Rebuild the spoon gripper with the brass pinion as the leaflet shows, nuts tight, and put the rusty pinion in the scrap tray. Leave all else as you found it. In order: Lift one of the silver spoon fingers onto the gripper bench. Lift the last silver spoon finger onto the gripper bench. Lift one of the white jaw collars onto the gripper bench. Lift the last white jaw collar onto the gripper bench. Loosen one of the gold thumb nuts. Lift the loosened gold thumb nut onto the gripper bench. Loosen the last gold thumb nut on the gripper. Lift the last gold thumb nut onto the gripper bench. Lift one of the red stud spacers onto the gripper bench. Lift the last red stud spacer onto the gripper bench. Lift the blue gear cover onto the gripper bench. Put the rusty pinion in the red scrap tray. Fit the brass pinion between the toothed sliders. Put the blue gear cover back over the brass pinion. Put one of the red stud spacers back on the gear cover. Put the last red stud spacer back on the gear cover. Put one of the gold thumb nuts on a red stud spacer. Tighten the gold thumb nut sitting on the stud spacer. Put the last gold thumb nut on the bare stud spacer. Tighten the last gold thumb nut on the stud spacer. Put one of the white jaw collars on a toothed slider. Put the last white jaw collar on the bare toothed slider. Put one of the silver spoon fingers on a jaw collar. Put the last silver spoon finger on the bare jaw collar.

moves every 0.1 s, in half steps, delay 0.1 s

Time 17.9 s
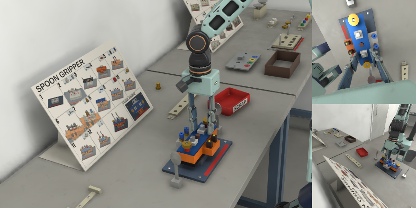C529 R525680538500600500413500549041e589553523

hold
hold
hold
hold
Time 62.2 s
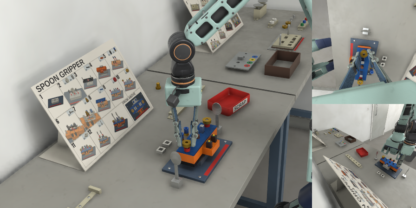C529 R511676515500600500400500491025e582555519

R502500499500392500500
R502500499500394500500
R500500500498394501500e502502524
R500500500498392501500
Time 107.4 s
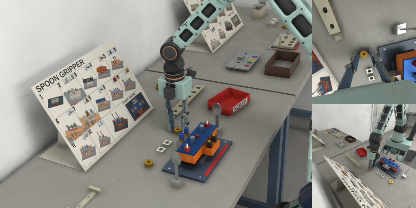C529 R506698568500600500587500451038e568570545

hold
R500482500499500498492
R502460499
R505434496
R509414492
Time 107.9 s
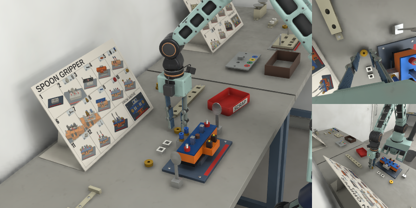C529 R506694568500600500587500451031e570568544

R517402483
R531408472
R550432454
R566460438
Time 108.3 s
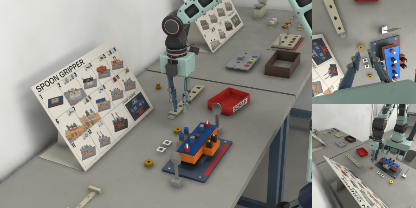C529 R511672563500600500587500451030e584557535

R575490431
R572514433
R552536453
R530546473
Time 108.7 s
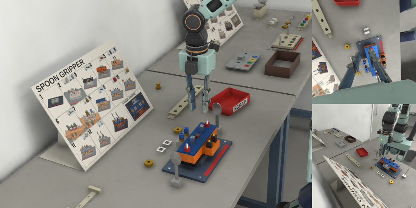C529 R525671550500600500587501451030e594552527

R512546490
R505536496
R502520499
hold
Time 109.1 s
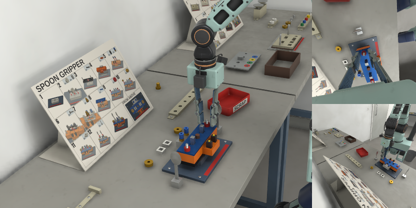C529 R529680547500600500587500451030e593553528

R500500500
hold
R500500500500500500479
R500500500
hold
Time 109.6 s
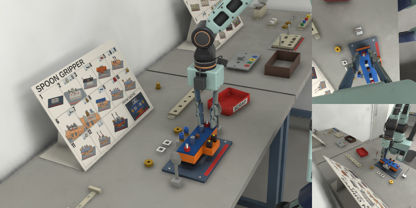C529 R529681547500600500587500451023e592553528

hold
hold
hold
hold
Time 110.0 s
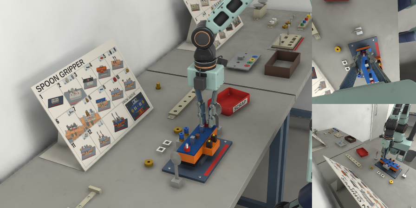C529 R529681547500600500587500451017e592553528

hold
R500486500
R500472500
R498462501
R496462501
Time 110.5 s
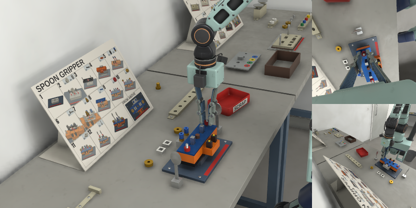C529 R529677547500600500587500451017e595552526

R481456508
R461454516
R438466528
R417484537
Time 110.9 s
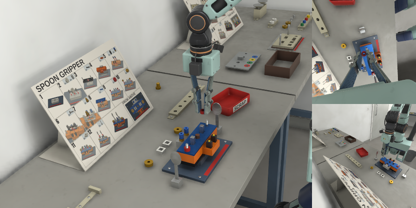C529 R523667549500600500587500451017e593552527

R412516538
R423544535
R441570525
R463586518
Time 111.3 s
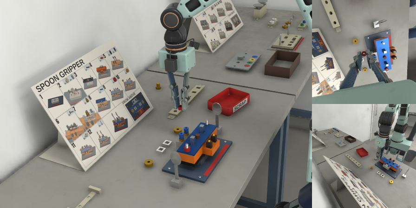C529 R506672557502600499587498451017e577561537

R479592509
R488590505
R494574502
R498556501
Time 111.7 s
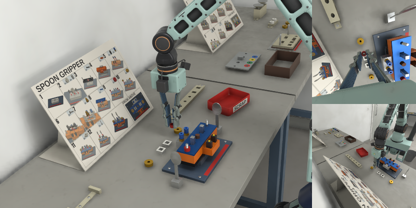C529 R501691559501600500587499451017e567569541

R501538502
R502526499
R502512499
R500504500
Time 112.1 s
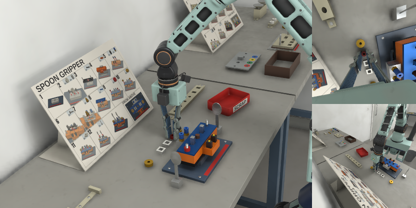C529 R501699559500600500587500451017e565571542

hold
hold
R500500500
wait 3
R500500500500500500513
hold
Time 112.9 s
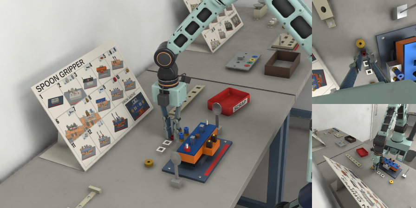C529 R501699559500600500587500451017e565571542

hold
hold
hold
hold
R500484500
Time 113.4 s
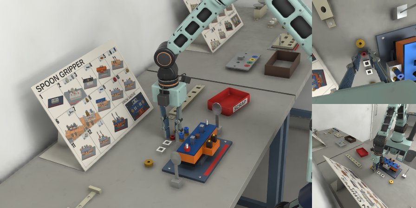C529 R501699559500600500587500451030e565571542

R500462500
R501434494
R503418485
R509416467
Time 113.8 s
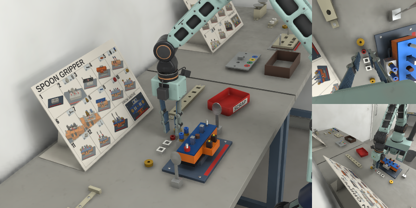C529 R501689558500600500587500451030e571566539

R513420446
R519438425
R521460413
R522482404
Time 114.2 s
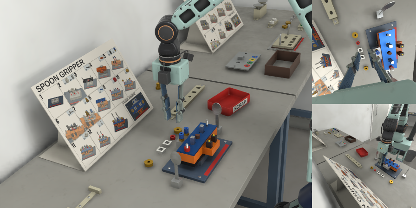C529 R504674548500600500587500451030e578559533

R524496400
R525506402
R524512406
R519522428
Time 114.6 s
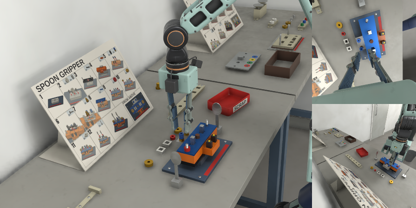C529 R510673524500600500587500451030e584555523

R512530454
R505534478
R502530493
R500518500500498500500
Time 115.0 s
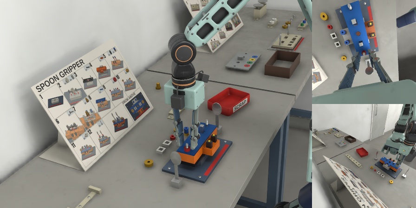C529 R512679515500600500587500451030e581556522

hold
hold
R500500500500500500479
hold
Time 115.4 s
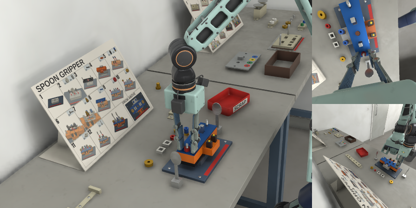C529 R512681515500600500588500452030e580557522

hold
hold
hold
hold
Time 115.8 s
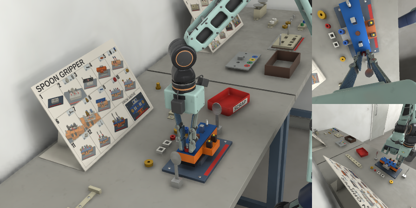C529 R512681515500600500588500452017e580557522

hold
hold
R500486500
R500472500
R500462500
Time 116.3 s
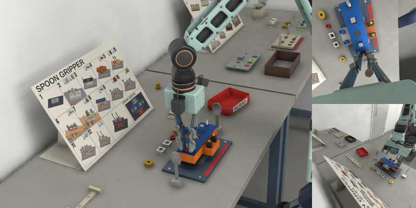C529 R512680515500600500588500452017e581556522

R497460503
R482456512
R466454525
R442466540
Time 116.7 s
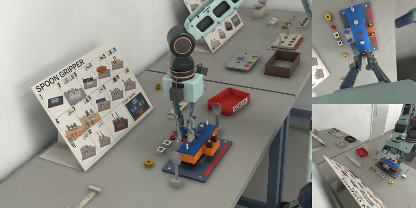C529 R509669517500600501588500452017e584555522

R425486551
R422516553
R430542550
R446568539500500503500
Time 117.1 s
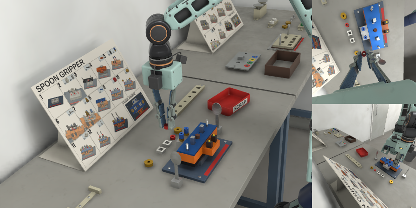C529 R494668528501600500588499452017e571563528

R463586525
R480596514
R488592507
R495576504
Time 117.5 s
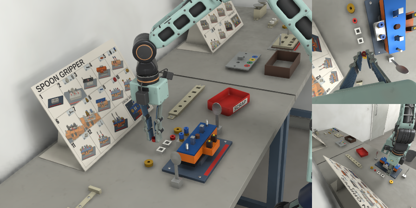C529 R487684533501600500588499452017e562569531

R500556500
R502538499
R502526499
R500514500
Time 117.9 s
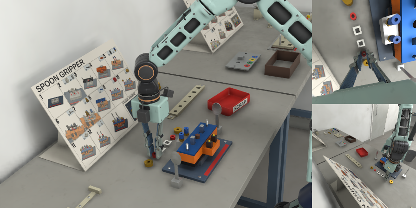C529 R487698533500600500588500452017e556575532

hold
hold
R500500500
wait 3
R500500500500500500540
